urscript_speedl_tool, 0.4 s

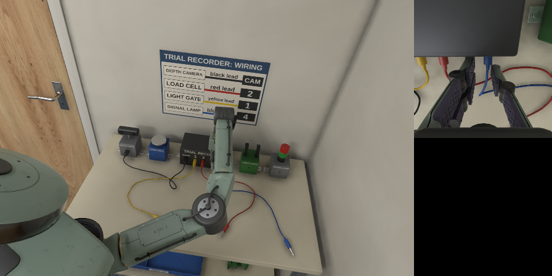R 100 861 815, 0 100 0, 99 0 -14, 23. Base. Camera 933, 4 66 75, 100 -7 0

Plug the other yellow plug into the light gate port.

speedl(in_tool([-0.166, -0.141, -0.033, -0.01, 0.00, 1.11]), a=5)
rq_move(186)
set_base([0.000, 0.000, 0.000])
